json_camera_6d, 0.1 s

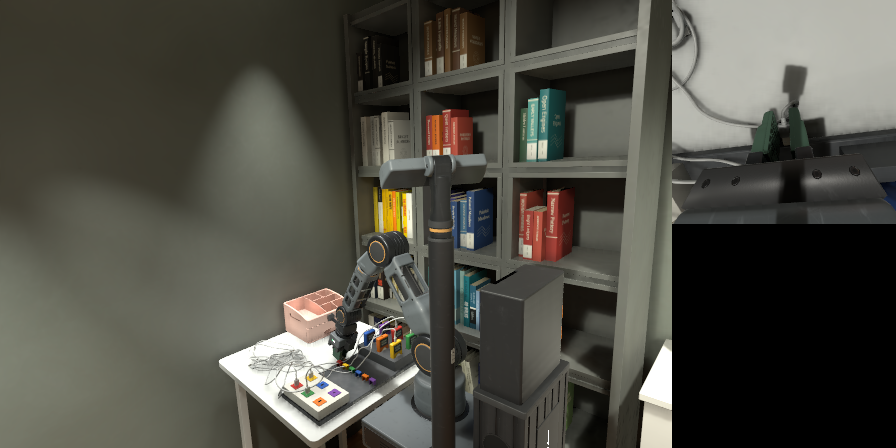R 13 485 1426, -17 89 42, 75 -17 65, 15. Base. Camera 762, -6 -98 -18
{"arm": {"position": [0.013, 0.485, 1.426], "rotation": [-0.645, -0.423, 0.636, 0.746, -0.166, 0.645], "gripper": 0.015}, "base": [0.000, 0.000, 0.000]}

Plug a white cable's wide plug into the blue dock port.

{"arm": {"position": [0.018, 0.483, 1.421], "rotation": [-0.645, -0.423, 0.637, 0.746, -0.168, 0.644], "gripper": 0.013}, "base": [0.000, 0.000, 0.000]}
